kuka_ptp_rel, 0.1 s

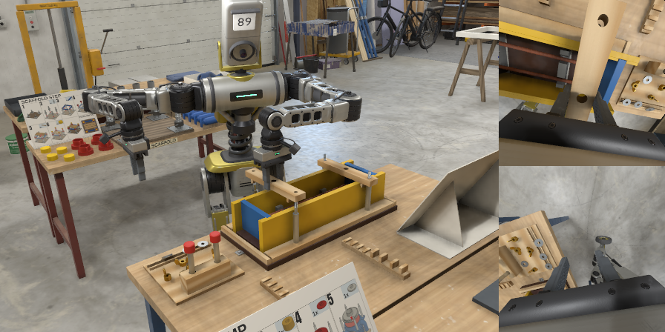R joints 82 103 -76 130 -84 93 100, 268 -401 1029, 1 1 -100, -96 -29 -1, 50. L joints 87 15 -86 93 -93 93 100, 421 0 998, 1 0 -100, 36 -93 0, 39. Torso joints 452. Base. Camera 1664 -359 1604, -90 21 -39, 24 97 -5

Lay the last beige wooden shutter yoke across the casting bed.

L: PTP_REL {A1 -0.27, A2 0.06, A3 -0.19, A4 0.12, A5 -0.26, A6 -0.24, A7 -0.19}
L: GRIP(29.4)
